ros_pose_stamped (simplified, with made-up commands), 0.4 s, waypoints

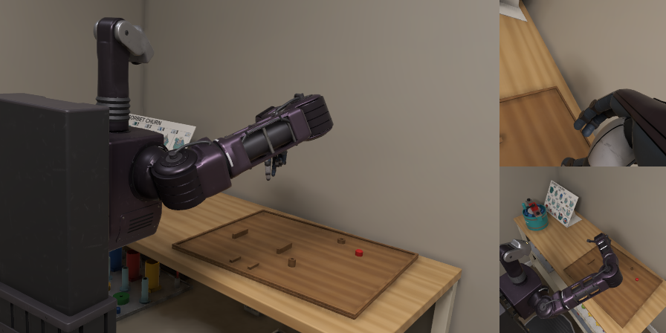R 599 -66 212, 6 -2 -100, 94 33 5, 33, tips 13 17 104, 20 62 105, 6 62 105, -9 34 55, -18 33 50. Base. Camera -611 -723 547, 84 50 -22, 53 -85 7
pose: {position: {x: 0.5986, y: -0.0661, z: 0.2118}, orientation: {x: 0.577, y: 0.816, z: 0.008, w: 0.029}}
gripper: {position: 0.0327}
thumb: {thumb_x: 0.0126, thumb_y: 0.0167, thumb_z: 0.1042}
index: {index_x: 0.0203, index_y: 0.0616, index_z: 0.1052}
middle: {middle_x: 0.0056, middle_y: 0.0624, middle_z: 0.1053}
ring: {ring_x: -0.0087, ring_y: 0.0337, ring_z: 0.0551}
little: {little_x: -0.0182, little_y: 0.0326, little_z: 0.0498}
base: {forward: 0.0000, left: 0.0000, turn_left: 0.000}

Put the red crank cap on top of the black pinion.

pose: {position: {x: 0.6357, y: -0.1991, z: 0.1374}, orientation: {x: 0.714, y: 0.700, z: 0.007, w: 0.016}}
gripper: {position: 0.0331}
thumb: {thumb_x: 0.0127, thumb_y: 0.0159, thumb_z: 0.1046}
index: {index_x: 0.0201, index_y: 0.0619, index_z: 0.1057}
middle: {middle_x: 0.0056, middle_y: 0.0620, middle_z: 0.1048}
ring: {ring_x: -0.0088, ring_y: 0.0344, ring_z: 0.0545}
little: {little_x: -0.0174, little_y: 0.0327, little_z: 0.0492}
base: {forward: 0.0000, left: -0.0001, turn_left: 0.000}
